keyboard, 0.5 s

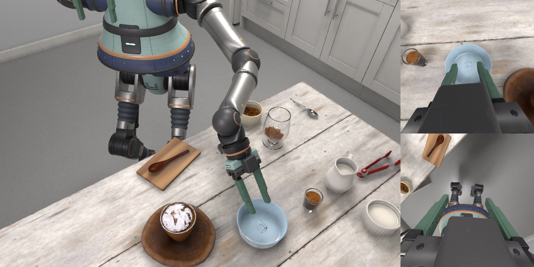R -278 372 802, 0 100 0, -98 0 19, 80. L 144 689 422, 37 77 -52, -81 0 -59, 42. Camera 787, -1 72 70, 100 1 0

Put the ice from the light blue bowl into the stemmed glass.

L> d10 f54 s13
